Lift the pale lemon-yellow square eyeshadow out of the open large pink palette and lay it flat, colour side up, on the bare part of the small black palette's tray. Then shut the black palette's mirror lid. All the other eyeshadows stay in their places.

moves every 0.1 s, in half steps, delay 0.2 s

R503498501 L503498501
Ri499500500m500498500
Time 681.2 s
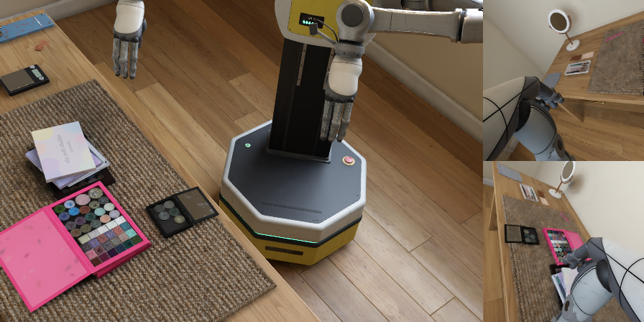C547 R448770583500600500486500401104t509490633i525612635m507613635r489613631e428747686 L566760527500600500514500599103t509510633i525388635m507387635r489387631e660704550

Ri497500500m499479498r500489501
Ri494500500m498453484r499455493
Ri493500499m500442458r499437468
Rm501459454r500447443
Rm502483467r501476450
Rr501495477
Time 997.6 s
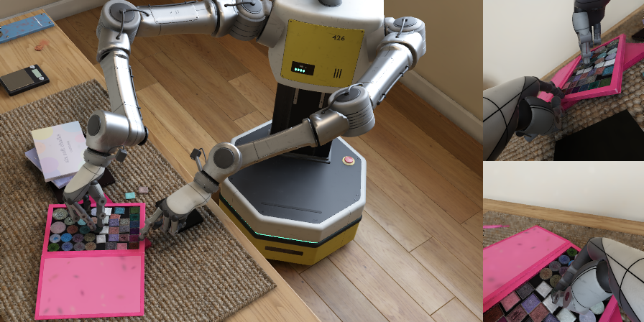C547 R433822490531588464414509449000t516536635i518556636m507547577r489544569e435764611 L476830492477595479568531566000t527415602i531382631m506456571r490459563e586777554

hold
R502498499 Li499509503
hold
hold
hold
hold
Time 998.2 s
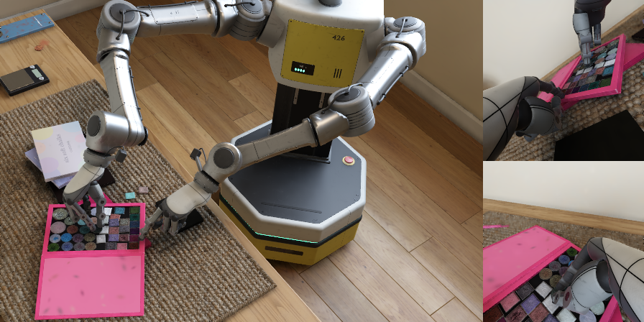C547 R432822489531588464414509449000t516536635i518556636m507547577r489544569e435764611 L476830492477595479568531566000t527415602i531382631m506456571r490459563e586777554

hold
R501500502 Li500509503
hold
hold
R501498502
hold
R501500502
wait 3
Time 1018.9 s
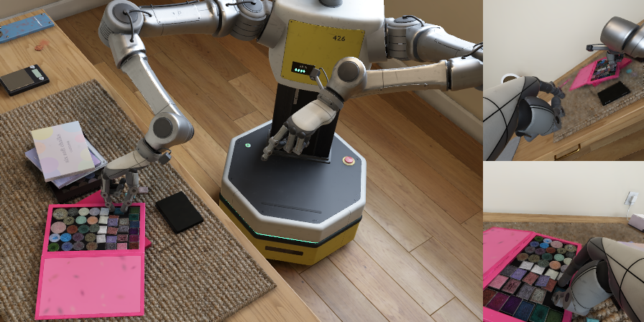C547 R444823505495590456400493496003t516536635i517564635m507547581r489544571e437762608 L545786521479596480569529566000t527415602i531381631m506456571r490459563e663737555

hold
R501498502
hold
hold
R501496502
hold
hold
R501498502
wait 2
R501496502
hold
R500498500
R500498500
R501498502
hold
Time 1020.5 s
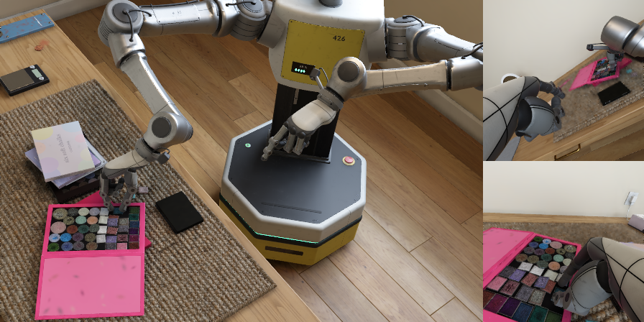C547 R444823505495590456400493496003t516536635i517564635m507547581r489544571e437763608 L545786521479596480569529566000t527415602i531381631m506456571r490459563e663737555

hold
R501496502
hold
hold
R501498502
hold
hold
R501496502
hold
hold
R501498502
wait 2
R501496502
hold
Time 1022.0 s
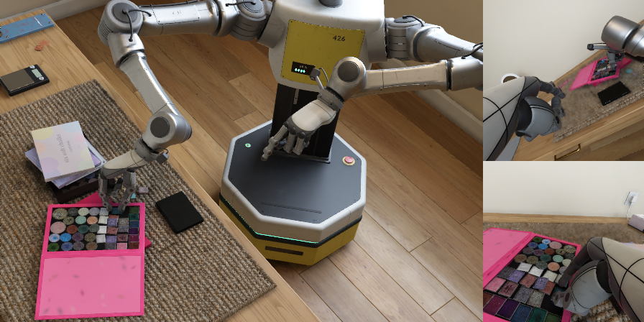C547 R443823505495590456400493496003t516536635i517564635m507547581r489544571e437763609 L545786521479596480569529566000t527415602i531381631m506456571r490459563e663737555

hold
R501498502
hold
hold
R501496502
hold
hold
R501498502
hold
hold
R501496502
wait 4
R503496501
R503494501
R503492501
R503490501
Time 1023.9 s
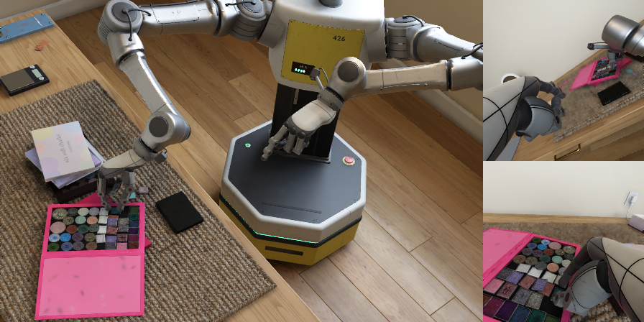C547 R442823505495590456400493496003t516536635i517564635m507547581r489544571e437762609 L545786521479596480569529566000t527415602i531381631m506456571r490459563e663737555

R503490501
hold
hold
hold
R503496501
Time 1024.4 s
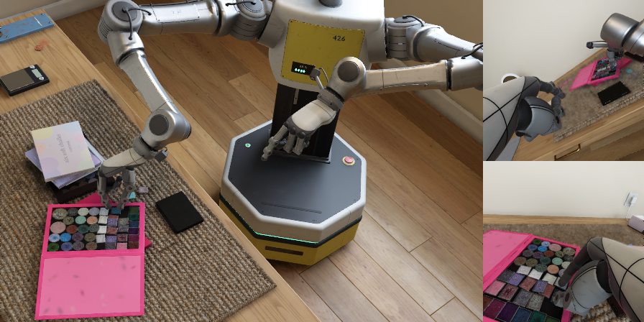C547 R442822505495590456400493496003t516536635i517564635m507547581r489544571e437762609 L545786521479596480569529566000t527415602i531381631m506456571r490459563e663737555

R505496502
hold
R504500500499498503500
hold
R503502501500500500500
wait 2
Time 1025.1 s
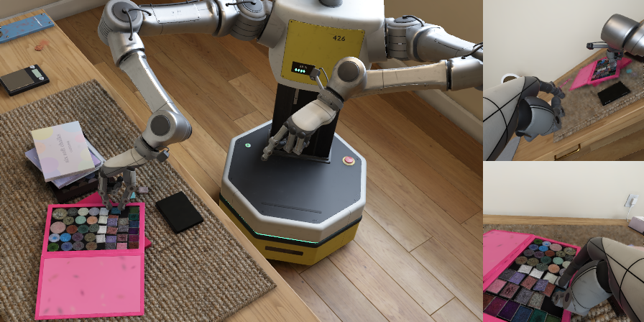C547 R443822505495589456400492495003t516536635i517564635m507547581r489544571e437762609 L545786521479596480569529566000t527415602i531381631m506456571r490459563e663737555

hold
R501498502
R501500502
hold
R503500501
R503500501
R503500501
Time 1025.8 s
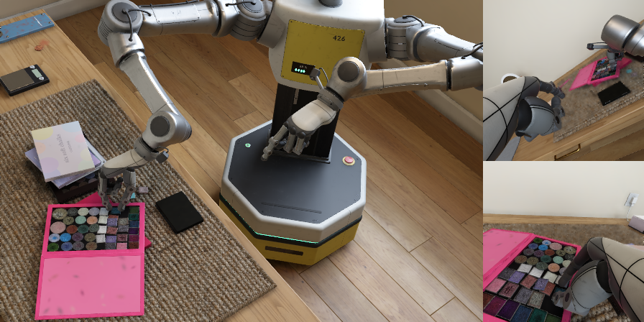C547 R443823505495590456400492495003t516536635i517564635m507547581r489544571e437763609 L545786521479596480569529566000t527415602i531381631m506456571r490459563e663737555

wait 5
R501498502
hold
hold
R501496502
hold
R501496502
hold
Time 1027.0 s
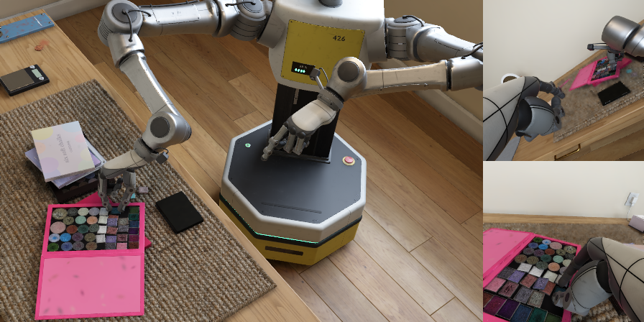C547 R443823505495590456400492495003t516536635i517564635m507547581r489544571e437763609 L545786521479596480569529566000t527415602i531381631m506456571r490459563e663737555

R501498502
hold
hold
R501496502
hold
R501496502
R501498502
hold
R501498502
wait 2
R501496502
hold
R501496502
R501498502
hold
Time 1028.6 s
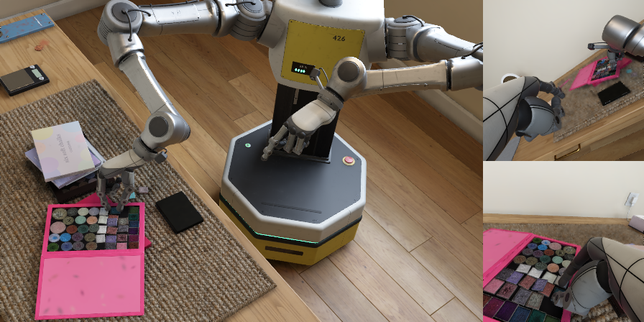C547 R442823505495590456400492495003t516536635i517564635m507547581r489544571e436763610 L545786521479596480569529566000t527415602i531381631m506456571r490459563e663737555

R501498502
hold
R499496503
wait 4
R501498502
hold
hold
hold
R503496501
hold
R504494500
R505492502
R503490503
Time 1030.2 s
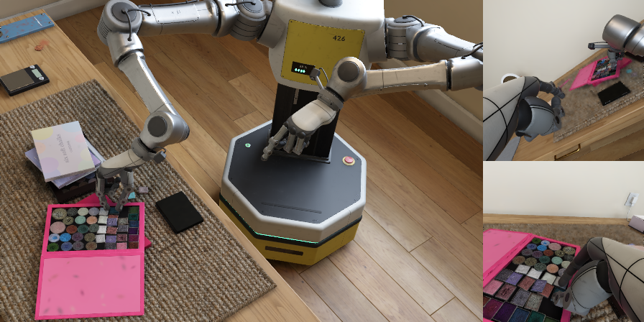C547 R441823505495590456400492495003t516536635i517564635m507547581r489544571e436763610 L545786521479596480569529566000t527415602i531381631m506456571r490459563e663737555

R501488502
hold
hold
hold
R503500501
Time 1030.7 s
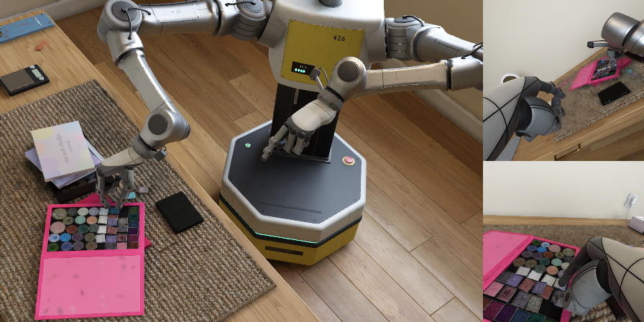C547 R442822505495590456400492495003t516536635i517564635m507547581r489544571e436762610 L545786521479596480569529566000t527415602i531381631m506456571r490459563e663737555

R505502502
R505504502
hold
R501502502
hold
hold
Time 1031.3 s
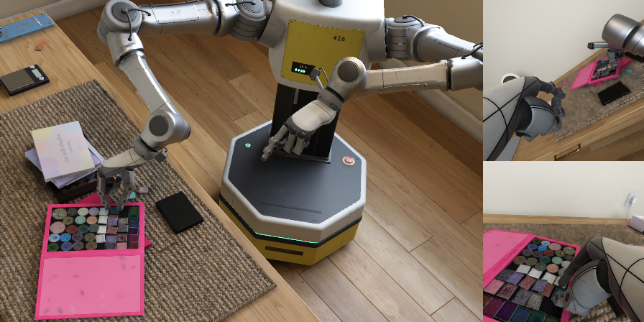C547 R442823505495590456400492495003t516536635i517564635m507547581r489544571e436763610 L545786521479596480569529566000t527415602i531381631m506456571r490459563e663737555

R503498501
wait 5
R501498502
hold
hold
R501496502
hold
hold
hold
R500498500
hold
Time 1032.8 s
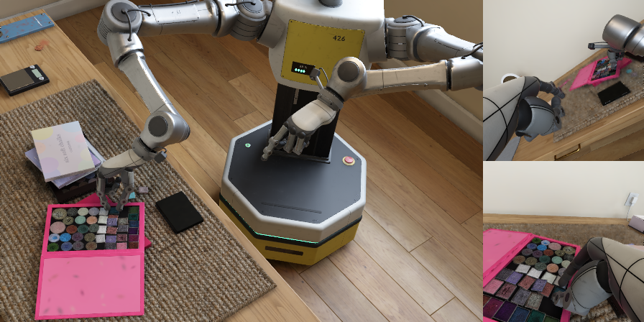C547 R442823505495590456400492495003t516536635i517564635m507547581r489544571e436763610 L545786521479596480569529566000t527415602i531381631m506456571r490459563e663737555

R501496502
hold
R501496502
R501498502
hold
R501498502
hold
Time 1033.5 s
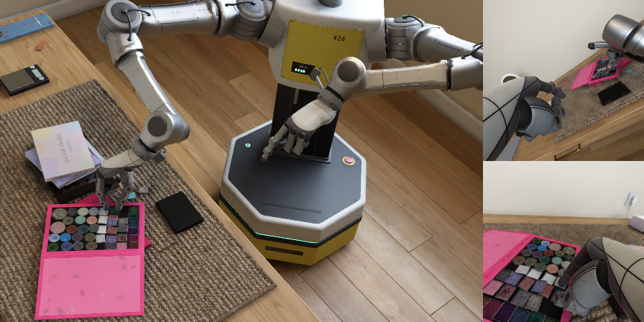C547 R441823505495590456400492495003t516536635i517564635m507547581r489544571e436763610 L545786521479596480569529566000t527415602i531381631m506456571r490459563e663737555

hold
R501496502
hold
hold
R501498502
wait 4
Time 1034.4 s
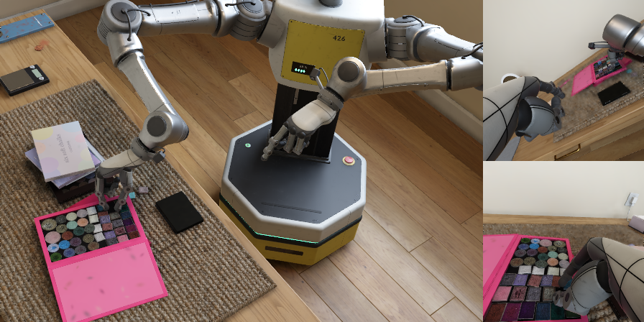C547 R441823505495590456400492495003t516537634i517564635m507547581r489544571e436763610 L545786521479596480569529566000t527415602i531381631m506456571r490459563e663737555

R503496501
hold
R504494500
R505492502
R503490503
R501490502
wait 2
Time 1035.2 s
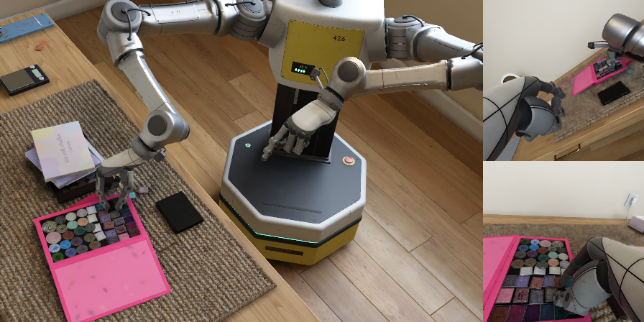C547 R441822505495590456400492495003t516537634i517564635m507547581r489544571e436763610 L545786521479596480569529566000t527415602i531381631m506456571r490459563e663737555

R503496501
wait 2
R512496502501498493500
R523494503502496484500e501490502
R533494506501496476500e500490504
R539494506501496471500e499490507
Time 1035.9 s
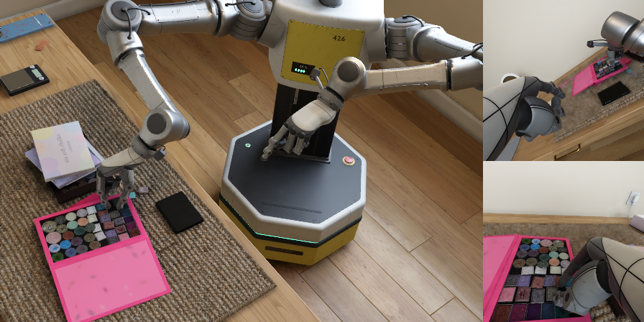C547 R444822505501590457400498494003t516537634i517564635m507547581r489544571e436762611 L545786521479596480569529566000t527415602i531381631m506456571r490459563e663736555

R536496504502494473500
R532496504502494478500
R521502504501498487500
R512504504501500493500
R507502501
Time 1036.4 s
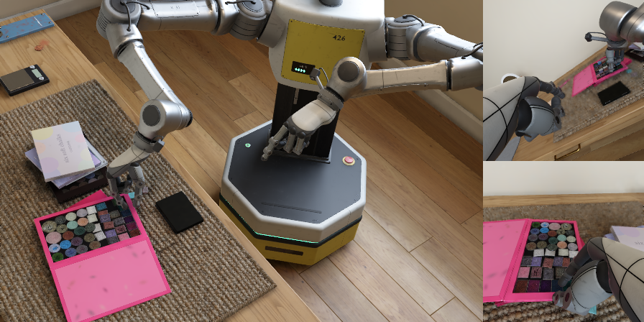C547 R453822506521588458402518491003t516537634i517564635m507547581r489544571e435760613 L545786521479596480569529566000t527415602i531381631m506456571r490459563e663736555

hold
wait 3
R501500502
hold
hold
R503498501
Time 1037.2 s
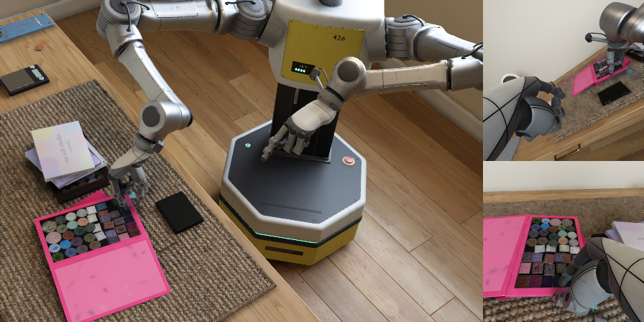C547 R453823507522588458402520491003t516537634i517564635m507547581r489544571e435760613 L545786521479596480569529566000t527415602i531381631m506456571r490459563e663736555

R503500501
hold
hold
R501498502
hold
hold
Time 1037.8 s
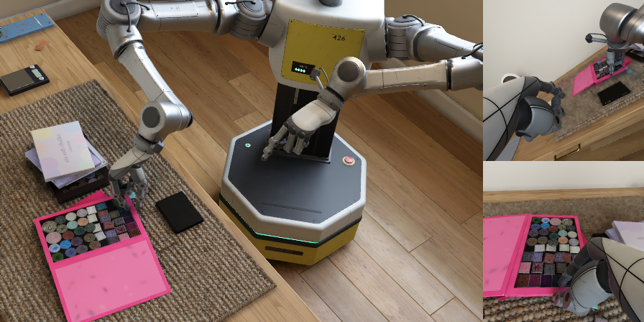C547 R453823506522588458402520491002t516537634i517564635m507547581r489544571e435761613 L545786521479596480569529566000t527415602i531381631m506456571r490459563e663736555

R503498501
hold
Ri499501501
R503498503
hold
hold
R503500501i500502500
hold
R504500500
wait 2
R503500503i499502501
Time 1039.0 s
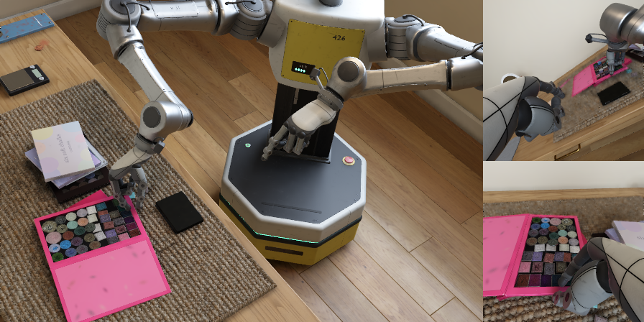C547 R454823507522588458402520491003t516537634i517564635m507547581r489544571e435761613 L545786521479596480569529566000t527415602i531381631m506456571r490459563e663736555

hold
hold
R503500501i499502500
hold
R504500500
hold
R505500502
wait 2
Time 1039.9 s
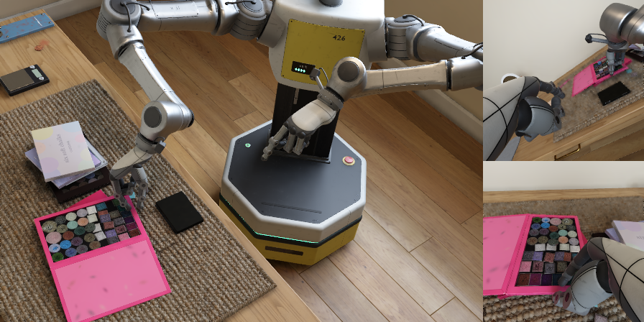C547 R454823507522588458402519491003t516537634i517565636m507547581r489544571e435761613 L545786521479596480569529566000t527415602i531381631m506456571r490459563e663736555

Ri499501500
hold
hold
Ri499501500
hold
hold
R504502500
Ri499500500
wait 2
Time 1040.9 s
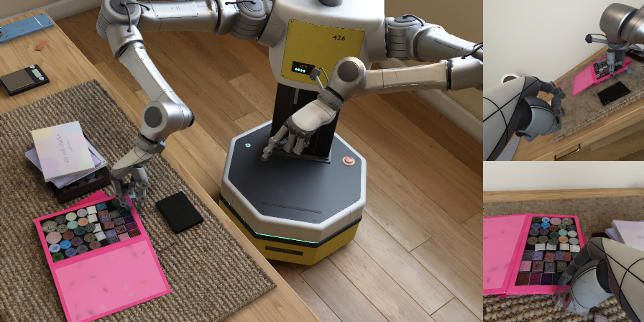C547 R454823507522588458402519491003t516537634i517565635m507547581r489544571e435761612 L545786521479596480569529566000t527415602i531381631m506456571r490459563e663736555

R505502502
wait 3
R503502501
hold
R503500501
R503496501
R503492501
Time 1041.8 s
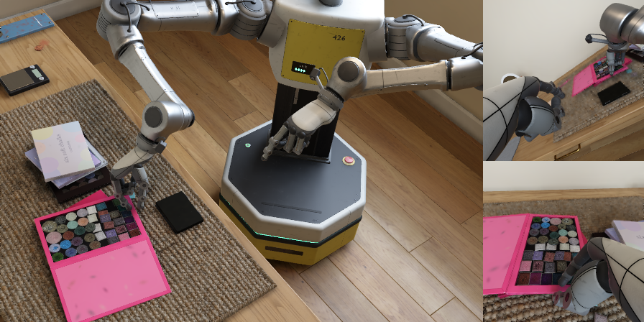C547 R454823507521588458402519491003t516537634i517565635m507547581r489544571e435761613 L545786521479596480569529566000t527415602i531381631m506456571r490459563e663736555

R503490501
Ri500499500
hold
hold
hold
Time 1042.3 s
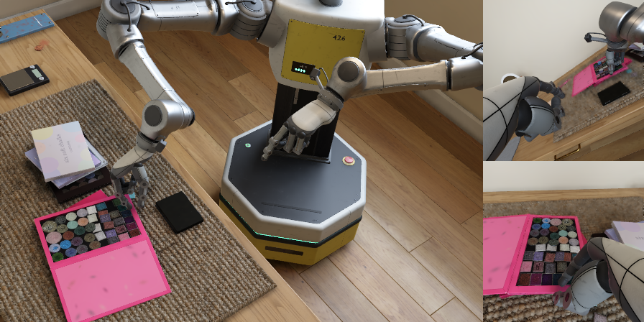C547 R455822507522588458402520491003t516537634i517564636m507547580r489544571e435760613 L545786521479596480569529566000t527415602i531381631m506456571r490459563e663736555

R495484504
R489474509499498503500
R475474519498494512500
R463480526498490520500
R455486532495486524500
R453490532495486524500
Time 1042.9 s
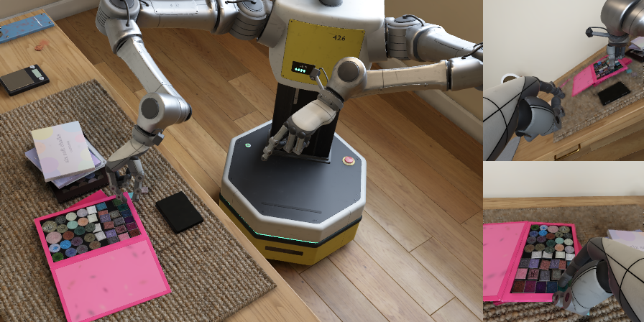C547 R449817510517589458402512486003t516537634i517564636m507547580r489544571e433759618 L545786521479596480569529566000t527415602i531381631m506456571r490459563e663736555

R458492528496488521500
R466492523496492517500
R477494518498494512500
R486496512499496507500
R492496508e502494504
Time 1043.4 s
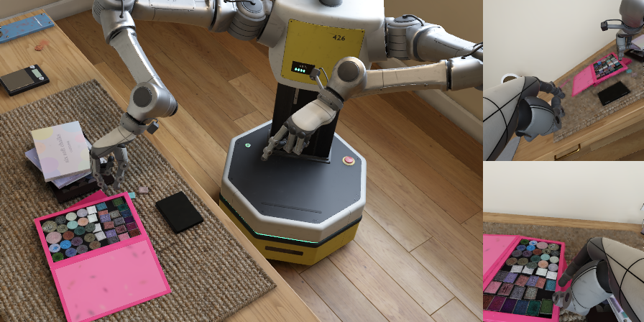C547 R438816516505590456403494476003t516537634i517564636m507547580r489544571e430759628 L545786521479596480569529566000t527415602i531381631m506456571r490459563e663737555

R499498503499500503500
hold
hold
R497496499502498499500t500498500i500501500
R494496496504496500500t499495500i499505500
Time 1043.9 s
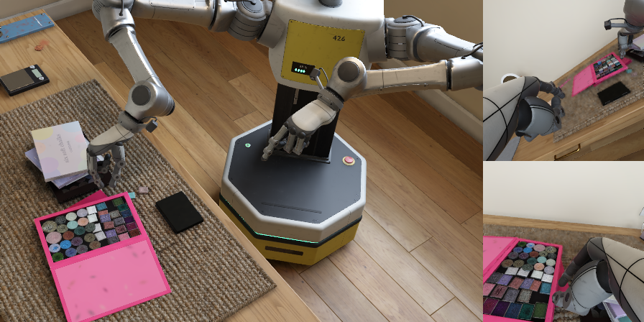C547 R437816517504590456403492476003t516537634i517564636m507547580r489544571e430758629 L545786521479596480569529566000t527415602i531381631m506456571r490459563e663737555

R490494491507496501500t499492500i500508500
R487494490509496501500t498490500i499511500
R485494489509494501500t498489500i499512500
R485494489510494503500t498489500i499512500
R485494491510494503500t498489500i500511500
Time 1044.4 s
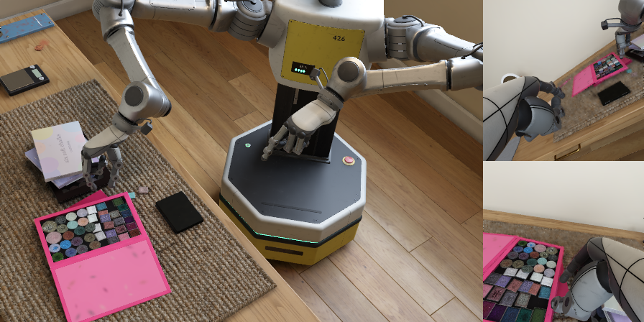C547 R433815515505592462404494471019t514526635i516576636m507547581r489544571e431758627 L545786521479596480569529566000t527415602i531381631m506456571r490459563e663737555

R487496490509494501500t498489500i500511500
R487498488509494501500t498489499i500511500
R487498488509496501500t498489499i500511500
R485500491508496503500t498489500i500511500
R487502490508494503500t498491500i500509500
